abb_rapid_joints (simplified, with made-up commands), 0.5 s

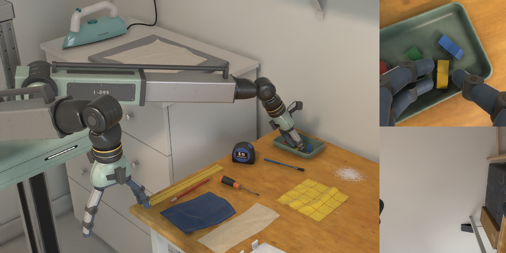R joints -18 105 209 0 -105 -72, 626 23 275, 0 0 -100, 0 100 0, 126, tips 0 -75 146, 12 74 147, -12 74 147. L joints 60 81 255 1 -53 98, 447 844 30, 24 40 -88, 92 -39 8, 19, tips 0 19 146, 12 -17 147, -12 -18 147. Torso joints 594. Camera 1554 -523 1056, -68 56 -48, 66 75 -6
T_ROB_R: MoveAbsJ [-18.5,105.3,209.3,0.0,-105.3,-71.5], v10, fine, tool0;
T_ROB_R: g_MoveTo 126.1;
T_ROB_R: Set_thumb [0.0,-74.9,145.6];
T_ROB_R: Set_index [11.5,73.6,146.7];
T_ROB_R: Set_middle [-11.5,73.6,146.7];
T_ROB_L: MoveAbsJ [59.6,80.9,255.2,0.6,-52.9,98.1], v10, fine, tool0;
T_ROB_L: g_MoveTo 19.1;
T_ROB_L: Set_thumb [0.0,18.7,145.9];
T_ROB_L: Set_index [11.5,-17.2,146.9];
T_ROB_L: Set_middle [-11.5,-17.7,146.7];
Set_torso [594.0];

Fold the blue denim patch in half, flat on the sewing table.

T_ROB_L: MoveAbsJ [56.9,87.2,207.7,-0.8,-62.1,93.2], v400, fine, tool0;
T_ROB_L: g_MoveTo 41.3;
T_ROB_L: Set_thumb [0.0,29.7,145.9];
T_ROB_L: Set_index [11.5,-29.2,146.9];
T_ROB_L: Set_middle [-11.5,-28.7,146.7];
